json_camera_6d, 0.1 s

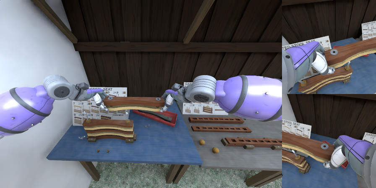R 105 66 488, -45 74 50, 3 -55 84, 22, tips 15 21 124, 15 72 125, 6 45 63, -10 43 56. L -175 62 496, 45 75 47, -3 54 -84, 22, tips 16 -21 124, 15 -72 125, 7 -45 63, -10 -43 55. Base. Head 2 33. Camera 1449, 0 -84 -55
{"right": {"position": [0.105, 0.066, 0.488], "rotation": [-0.892, -0.394, -0.221, 0.034, -0.545, 0.838], "gripper": 0.022, "thumb": [0.015, 0.021, 0.124], "index": [0.015, 0.072, 0.125], "middle": [0.006, 0.045, 0.063], "ring": [-0.010, 0.043, 0.056]}, "left": {"position": [-0.175, 0.062, 0.496], "rotation": [0.890, -0.366, -0.272, -0.033, 0.544, -0.838], "gripper": 0.022, "thumb": [0.016, -0.021, 0.124], "index": [0.015, -0.072, 0.125], "middle": [0.007, -0.045, 0.063], "ring": [-0.010, -0.043, 0.055]}, "base": [0.000, 0.000, 0.000], "head": [0.035, 0.577]}

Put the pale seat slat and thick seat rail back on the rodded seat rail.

{"right": {"position": [0.050, 0.065, 0.491], "rotation": [-0.892, -0.395, -0.221, 0.035, -0.545, 0.837], "gripper": 0.008, "thumb": [0.017, 0.041, 0.119], "index": [0.017, 0.053, 0.120], "middle": [0.006, 0.045, 0.062], "ring": [-0.010, 0.044, 0.056]}, "left": {"position": [-0.231, 0.061, 0.498], "rotation": [0.890, -0.366, -0.270, -0.031, 0.543, -0.839], "gripper": 0.007, "thumb": [0.017, -0.042, 0.119], "index": [0.018, -0.051, 0.119], "middle": [0.007, -0.045, 0.063], "ring": [-0.010, -0.043, 0.055]}, "base": [0.000, 0.000, 0.000], "head": [0.035, 0.577]}
